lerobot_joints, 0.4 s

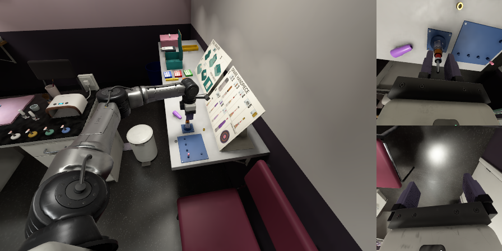R joints 23 62 -32 103 64 -90 26, 443 -439 21, 0 0 -100, 0 -100 0, 94. L joints 52 77 -58 79 83 -84 -15, 459 625 106, 0 0 -100, -26 -96 0, 28. Torso joints 311. Base. Head 65 46. Camera 194 73 662, 30 63 -72, 91 -43 0
{"right_j1.pos": 23.2, "right_j2.pos": 62.1, "right_j3.pos": -31.8, "right_j4.pos": 103.4, "right_j5.pos": 63.9, "right_j6.pos": -90.5, "right_j7.pos": 26.3, "right_grip.pos": 100, "left_j1.pos": 52.5, "left_j2.pos": 77.3, "left_j3.pos": -57.8, "left_j4.pos": 79.1, "left_j5.pos": 83.3, "left_j6.pos": -84.1, "left_j7.pos": -15.4, "left_grip.pos": 29, "t1.pos": 311.0, "forward.pos": 0.0, "left.pos": 0.0, "turn_left.pos": 0.0, "pan.pos": 64.8, "tilt.pos": 46.0}

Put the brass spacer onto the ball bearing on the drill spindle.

{"right_j1.pos": 23.3, "right_j2.pos": 62.1, "right_j3.pos": -31.9, "right_j4.pos": 103.2, "right_j5.pos": 63.8, "right_j6.pos": -90.5, "right_j7.pos": 26.2, "right_grip.pos": 100, "left_j1.pos": 60.2, "left_j2.pos": 75.9, "left_j3.pos": -59.2, "left_j4.pos": 79.1, "left_j5.pos": 82.9, "left_j6.pos": -90.5, "left_j7.pos": -11.5, "left_grip.pos": 29, "t1.pos": 311.6, "forward.pos": -0.2, "left.pos": 0.0, "turn_left.pos": 0.0, "pan.pos": 64.8, "tilt.pos": 46.0}
